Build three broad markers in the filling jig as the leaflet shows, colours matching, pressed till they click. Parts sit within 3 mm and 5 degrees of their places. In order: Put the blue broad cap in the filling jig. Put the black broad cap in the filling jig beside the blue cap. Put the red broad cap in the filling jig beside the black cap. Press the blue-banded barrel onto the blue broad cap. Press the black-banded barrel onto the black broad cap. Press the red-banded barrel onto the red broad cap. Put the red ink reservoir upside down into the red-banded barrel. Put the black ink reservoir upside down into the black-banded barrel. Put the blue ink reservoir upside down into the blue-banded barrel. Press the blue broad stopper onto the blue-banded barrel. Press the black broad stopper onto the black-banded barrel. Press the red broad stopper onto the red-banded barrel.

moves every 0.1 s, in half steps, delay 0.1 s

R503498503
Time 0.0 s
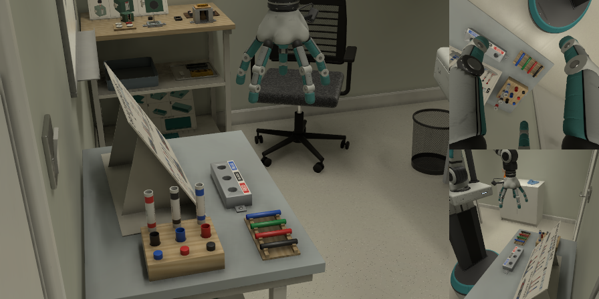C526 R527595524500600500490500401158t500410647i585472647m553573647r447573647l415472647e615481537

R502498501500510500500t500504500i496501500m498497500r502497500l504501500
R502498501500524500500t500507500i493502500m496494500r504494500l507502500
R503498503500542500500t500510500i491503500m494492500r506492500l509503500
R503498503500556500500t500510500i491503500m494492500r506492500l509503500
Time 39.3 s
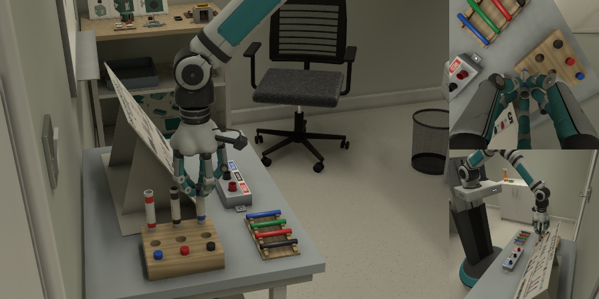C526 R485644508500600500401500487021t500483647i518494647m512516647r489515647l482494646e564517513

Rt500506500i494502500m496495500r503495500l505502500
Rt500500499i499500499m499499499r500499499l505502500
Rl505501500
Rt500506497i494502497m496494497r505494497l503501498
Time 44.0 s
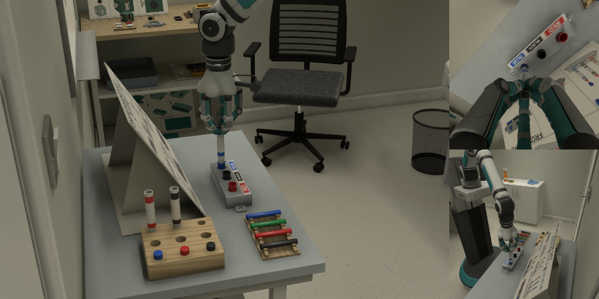C526 R494640573500600500401500487013t500488648i514495648m509513648r491512648l488496646e570515544

R504520501
R504516501
R504512499
hold
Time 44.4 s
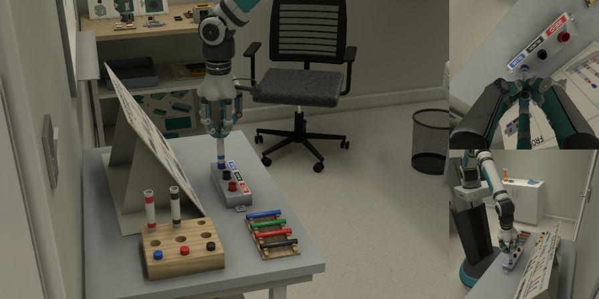C526 R494642573499600500401499487013t500488648i513496647m509513648r491512648l488496646e570517544

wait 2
R506508500t500505497i493504496m495492495r506494496l504502497
R506504500t500501500i499500500m500499500r500499500l501500500
R506502500t500499500i501500500m500501500r500501500l499500500
R506498498r500501500
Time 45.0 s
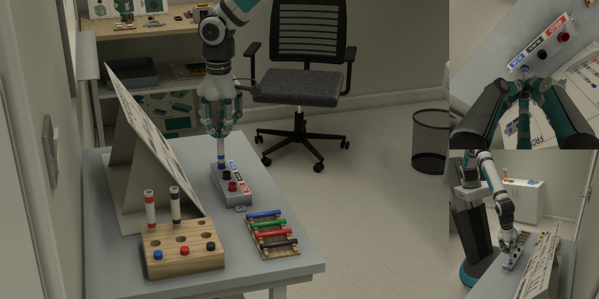C526 R494642573500600500401500487015t500487648i514495648m510514648r490513648l487496647e570517544

R504496499t500499499i501500499m500500499
R504494499t500499500m501500500r500501500l499499500
R502490501t500495499i504499499m503503499r498504499l495498499
R502482499t500491499i508498499m505506499r495507498l492497500
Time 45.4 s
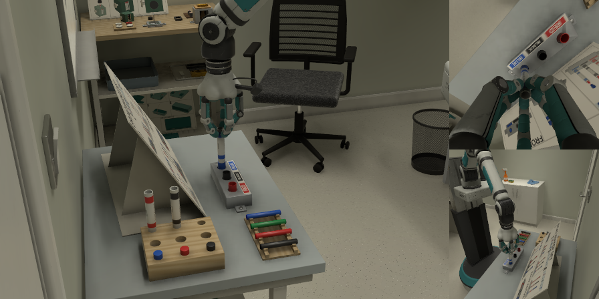C526 R495641573500600500401500487018t500485648i516495647m511515648r489514648l486495646e570516544

R501468498i507498500m504505499r496505499l492497501
R501454489i504499500m502502500r498502500l495498501
R497452461m499500500l499500500
R494458429m499499500
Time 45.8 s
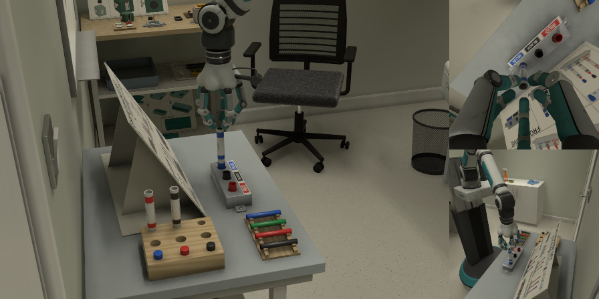C526 R494634571500600500401500487031t500477647i522493647m515520647r486519647l478493647e572512543

R489470405
R485480398500498500500
R486488396500494500500
R484490394500492500500
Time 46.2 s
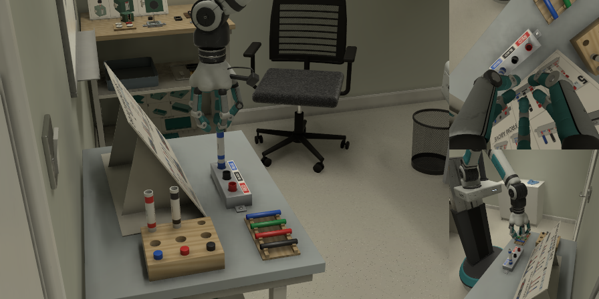C526 R491628551500600500401500486031t500477647i522493646m514519647r486519647l478493646e573507533

R484494394498488501500
R482498397498486501500
R480498397500488500500
R476500397500490500500
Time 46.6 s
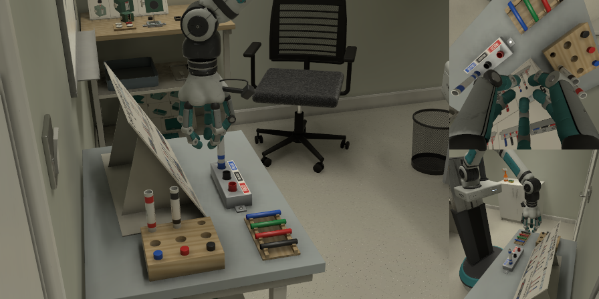C526 R487627527500600500403500477030t500477647i522493646m514519647r486519647l478493646e572507523

R471500400498494501500
R465502408498496501500
R460504428
R457504452
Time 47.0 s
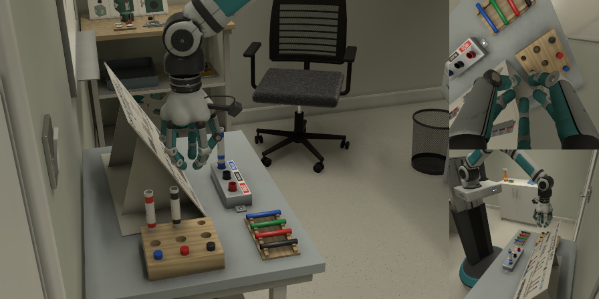C526 R480628506500600500404500473030t500477647i522493646m514519647r486519647l478493646e568512513

R463504488
R475504516
R489500518
R498498507
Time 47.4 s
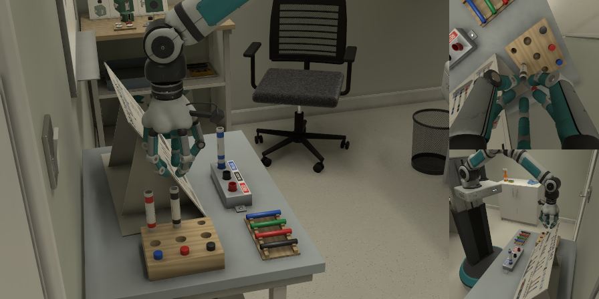C526 R472629504500600500404500473030t500477647i522493646m514519647r486519647l478493646e563519511

hold
hold
hold
hold
R504498505
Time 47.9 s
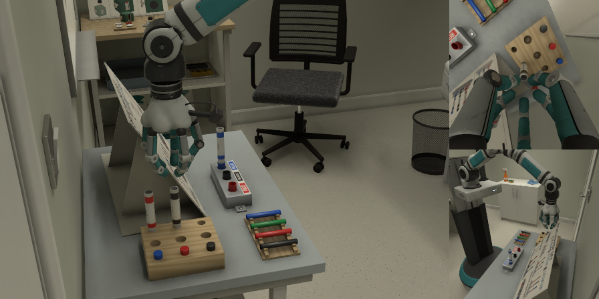C526 R472629504500600500404500473030t500477647i522493646m514519647r486519647l478493646e563520511

hold
R501496504
hold
hold
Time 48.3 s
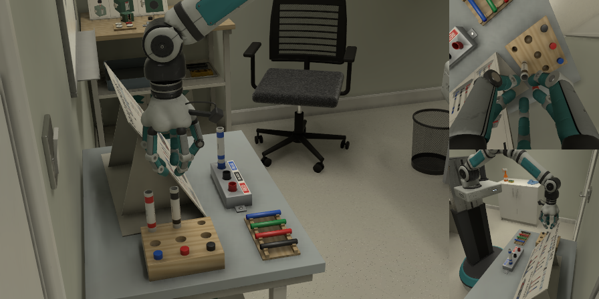C526 R472629504500600500404500473030t500477647i522493646m514519647r486519647l478493646e563519511

hold
R502518501
R502538501
R502552501
R502550501
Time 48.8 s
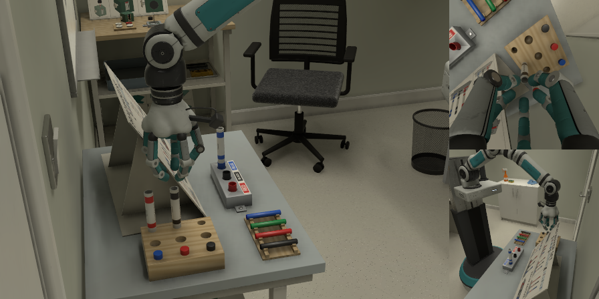C526 R472633504500600500404500473030t500477647i522493646m514519647r486519647l478493646e561522511

R502542501
R502528501
R502514501
hold
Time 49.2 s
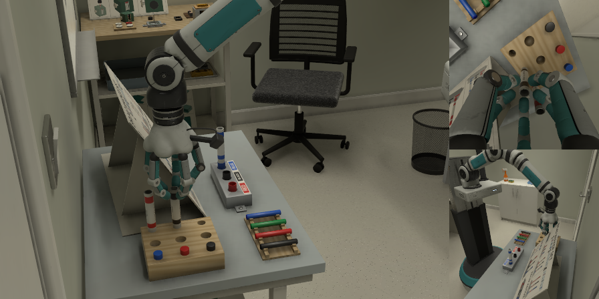C526 R472643504500600500404500473030t500477647i522493646m514519647r486519647l478493646e559527511

hold
hold
Rt500503500i497501500m498497500r503497500l503501500
Rt500505500i495501500m497496500r503496500l504501500
Rt500505500m497495500r504495500l504501500
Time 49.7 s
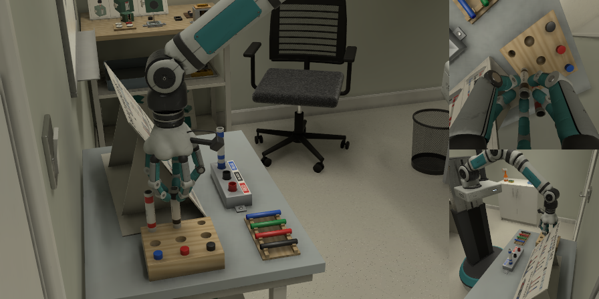C526 R472644504500600500404500473027t500478647i521494647m513518647r487518647l479494646e559527511

Rt500505500i495501500m497495500r503495500l505501500
Rt500505500i495502500m497495500r504495500l505501500
Rt500505500i495502500m496495499r504495499l505502500
Rt500501500i495502500m497497499l505502500
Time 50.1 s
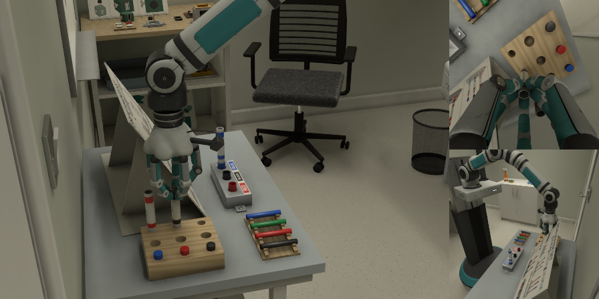C526 R472644504500600500404500473015t500484647i516495647m510513648r491513648l484495647e559527511

Rt500502498i497501498m497496497r503496497l503501498
Rt500506496i492502495m495492495r505492495l507502495
Rt500509495i488504492m492489492r508489492l511504492
R502488501l512504493
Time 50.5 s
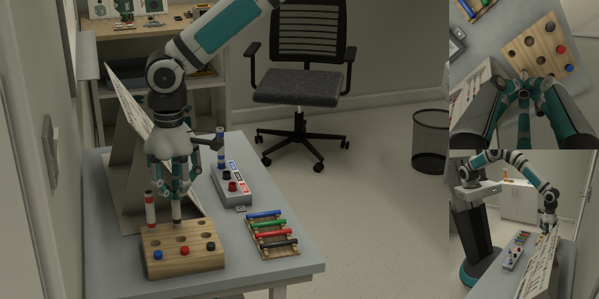C526 R472644504500600500404500473013t500485646i514495647m509512647r491512647l486495646e559527511

R502468501t500509496r508489493
R502444501
R508426498
R526424505
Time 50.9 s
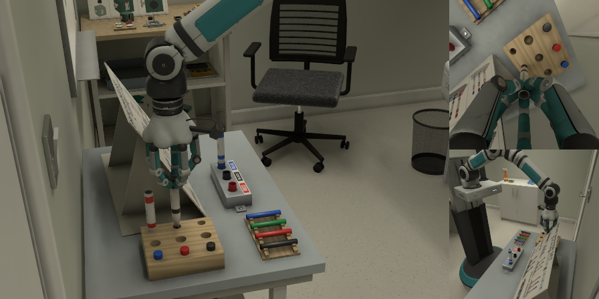C526 R472635504500600500404500473012t500485647i514495646m508511647r492511647l486495646e560523511

R552436522
R564456548
R557476573
R547490588
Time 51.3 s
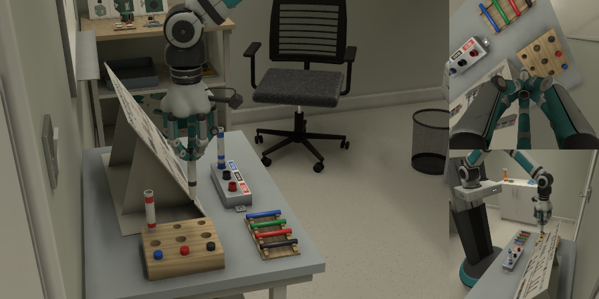C526 R483624511499600500404499473012t500485647i514495646m508511647r492511647l486495646e570510514

R538500595
R534504596
R531506597
R529510598
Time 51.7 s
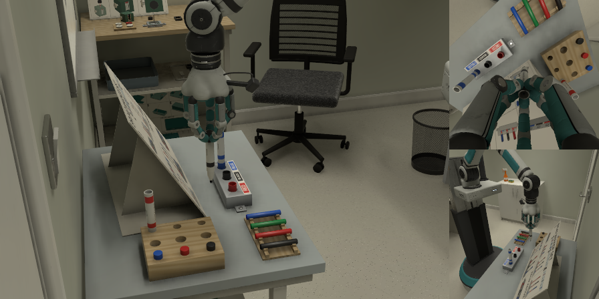C526 R490624531500600500404500473012t500485647i514495646m508511647r492511647l486495646e575504522

R528514596
R525518586
R522518575t500509495i489505494m494489494r507489493
R517518559
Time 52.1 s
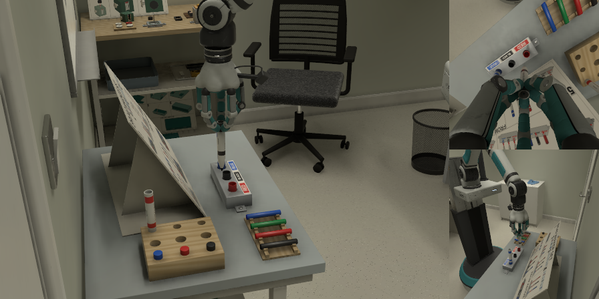C526 R496628551500600500404500473012t500485647i514495646m508511647r492511647l486495646e576504531

R514516542
R509510524
R505502511
hold
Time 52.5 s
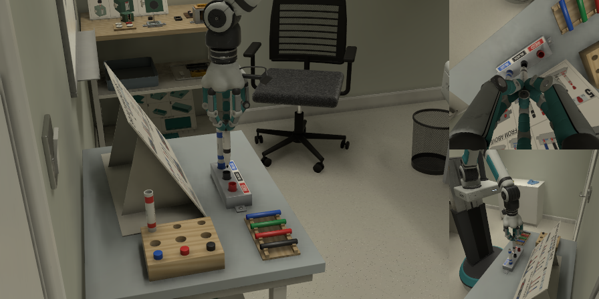C526 R498631559500600500404500473012t500486646i514495647m509511647r492511647l486495646e576506536

hold
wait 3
R501498498
hold
hold
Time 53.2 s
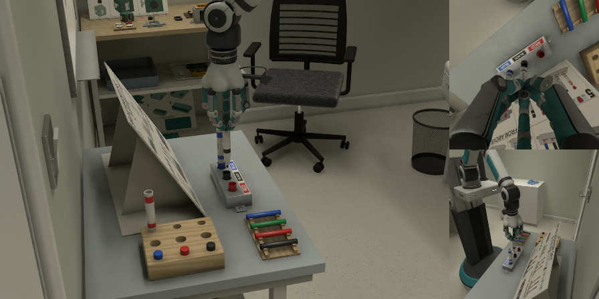C526 R498631559500600500404500473012t500486646i514495647m509511647r492511647l486495646e576506536

hold
R501512502
R501524504
R501528504
R502526501
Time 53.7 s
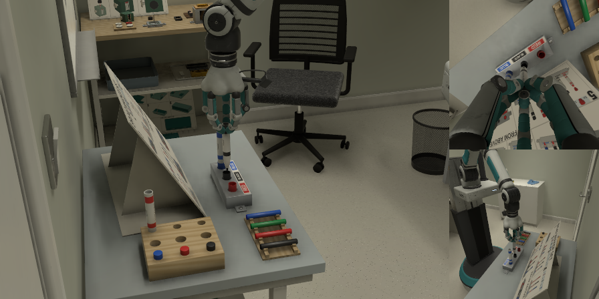C526 R498634559500600500404500473012t500486646i514495647m509511647r492511647l486495646e574507536

R502522499
R502520499
R502518501
R502518501
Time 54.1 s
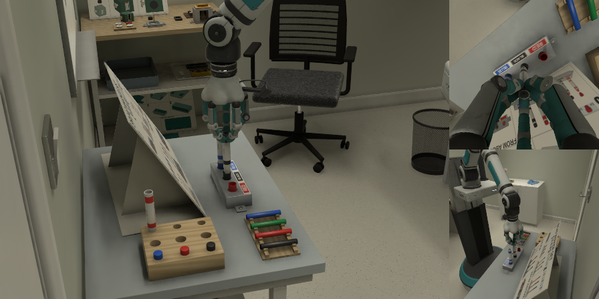C526 R498639559500600500404500473012t500486646i514495647m509511647r492511647l486495646e572510537

R504522501
R504524499
R504518499
R504514501i488505493m493489493l510504495
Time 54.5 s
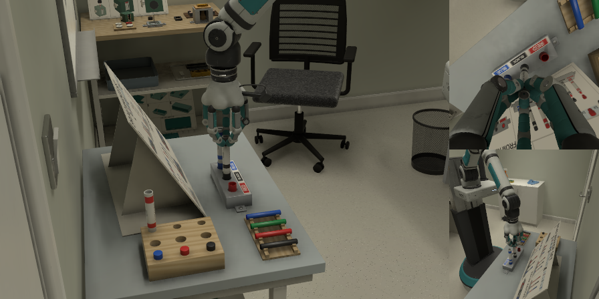C526 R497642559500600500404500473012t500486646i514495646m509511647r492511647l486495646e571511537

hold
hold
hold
R504506499t500504498i494502497m497494497r504494497l505502497
R506504500t500499500i499500500m500499500r500499500l501500500
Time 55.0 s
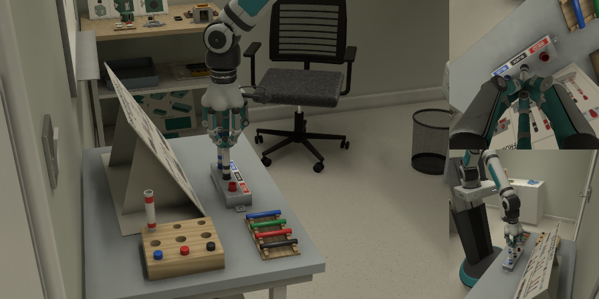C526 R497642559499600500404500473012t500486646i514495646m508511647r492511647l486495646e571512537

R506502500i501500500m500501500r500501500l499500500
R506500500m500501500r500501500
R504498501t500500499i501500499m501501499r499501499l499500499
R502494501t500499500
R502488499t500495500i505499500m503504500r497504500l495498500
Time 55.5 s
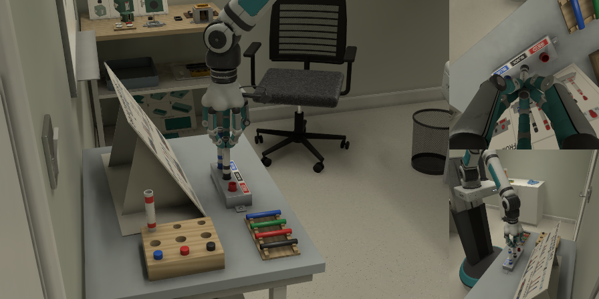C526 R498642559500600500404500473016t500484646i515495647m509513647r491513647l484495646e571512537

R502482499t500492500i507498500m504506500r495506500l493498500
R501470498t500495500i505498501r496505500l495498501
R500456492m502503500r498503500
R493452469i501500500m501501500
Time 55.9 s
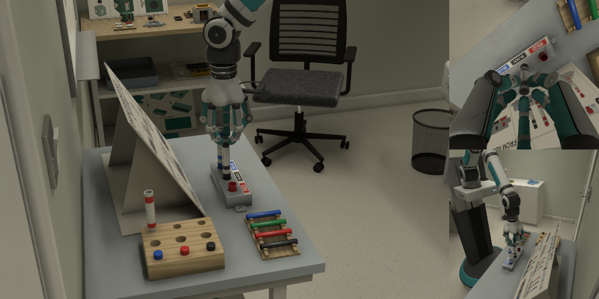C526 R498638559500600500404500473028t500477646i521493646m513518647r487518647l479493646e572510537

R485456442
R478468419
R476482405
R476490403502508501500
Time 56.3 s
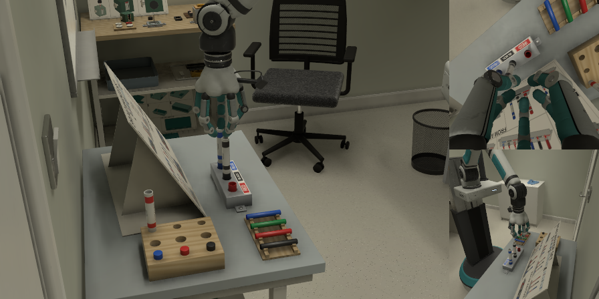C526 R494629547500600500404500473030t500477646i522493646m514519647r486519647l478493647e574506531

R476494405505516503500
R477498407505520503500
R475500409506524505500
R470502413507524504500
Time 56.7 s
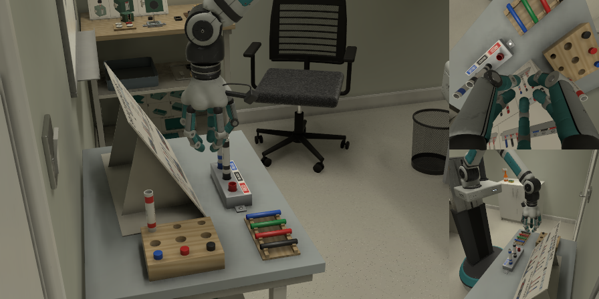C526 R488628526499600504402500482030t500477646i522493646m514519647r486519647l478493647e572506520

R466504414507524504500
R459504416506522505500
R450504421506518505500
R435504434503512503500
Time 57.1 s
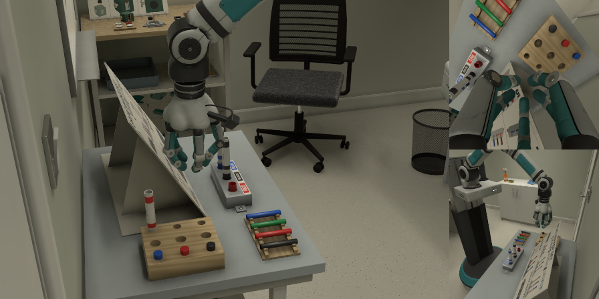C526 R480629507497599510400497500030t500477646i522493646m514519647r486519647l478493647e568512510

R425504449
R428502482
R440498509
R462492528
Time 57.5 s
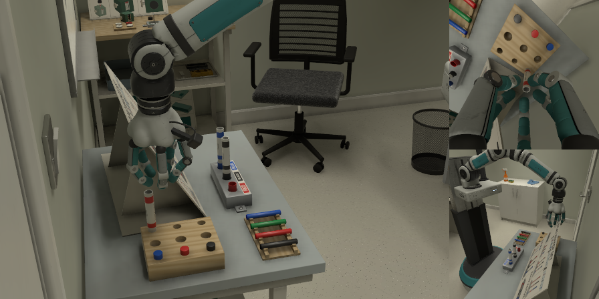C526 R465630496497599512400496506030t500477646i522493646m514519647r486519647l478493647e559527504

R484490532
R498492521
hold
hold
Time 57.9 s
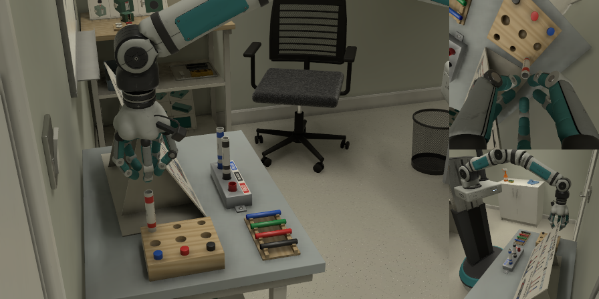C526 R459629501497599511400496506030t500477646i522493646m514519647r486519647l478493647e557532507

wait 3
R503498503
hold
R503498503
hold
hold
R502516501
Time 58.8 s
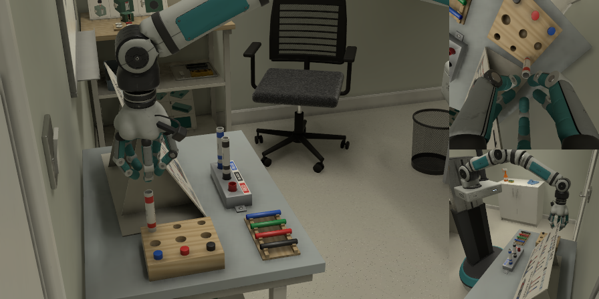C526 R459629501496599511400496506030t500477646i522493646m514519647r486519647l478493647e557532507

R502536501500498500500
R504550501
R504550501
R502542501
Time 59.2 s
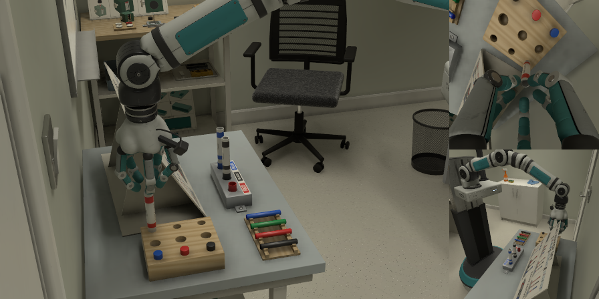C526 R459638501497599511400496505030t500477646i522493646m514519647r486519647l478493647e556536506

R502526501
R502512501
hold
hold
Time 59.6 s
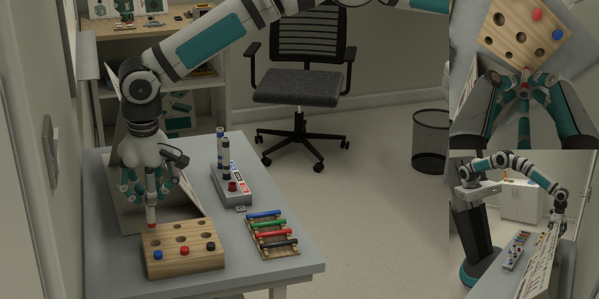C526 R459643501496599511400496505030t500477646i522493646m514519647r486519647l478493647e554539506

R503498503
Rt500502500i499500500m499499500r501498500l502501500
Rt500505500i496501500m497496500r503496500l505502500
Rr503495500l505502500
Rt500505500i495501500m497496500r503495500l506502500
Rt500505500i495501500m497496500r504495500l506502500
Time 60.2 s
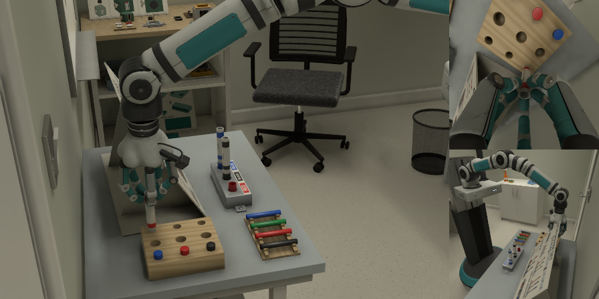C526 R459644501496599511400496505021t500482647i519494647m511516647r489515647l482494647e554539506

Rt500505500i495502500m497496500r504495500l506502500
Rt500505500i495502500m497495500r504495499l506502499
Rt500502499i498501499m498497498r503497498l504501498
Rt500505497i493502496m495493495r505493495l508503495
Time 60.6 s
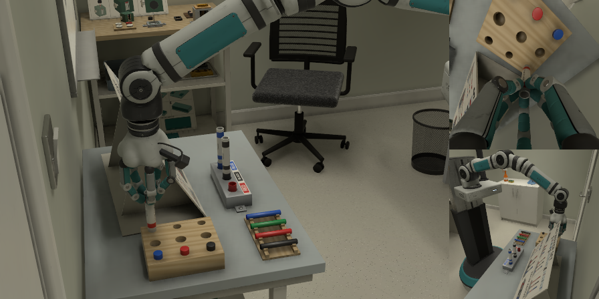C526 R459643501496599511400496505015t500485648i515495648m510513648r491512648l486496648e554539506

Rt500508495i489504493m492490492r508489492l512504492
R502494501t500509495i487504492m491489492r508489492l513504492
R502474501
R502450501l512504493
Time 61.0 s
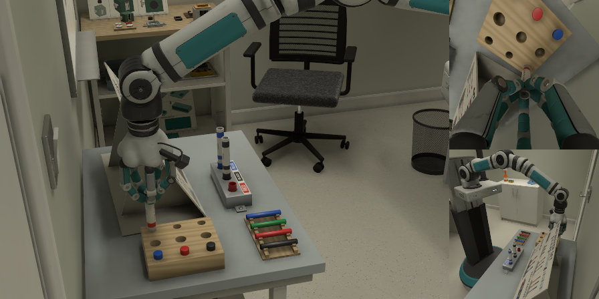C526 R459643501497599511400496505013t500486647i515495646m509512647r491511647l488496647e554539506

R504424491i488503493
R509412481
R529424479
R554446486
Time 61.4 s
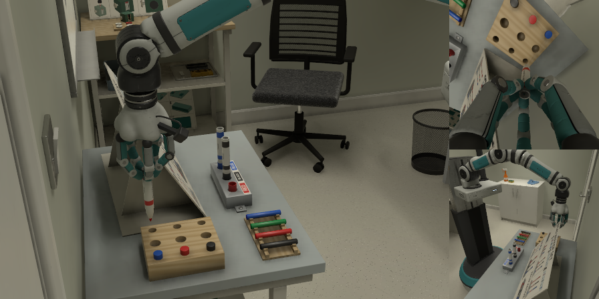C526 R461627498496599511400496505013t500486647i515495646m509512647r491511647l488495647e557531506

R574466518
R585480554
R581492578
R575498586t500509495m492489493r509491493l511505493
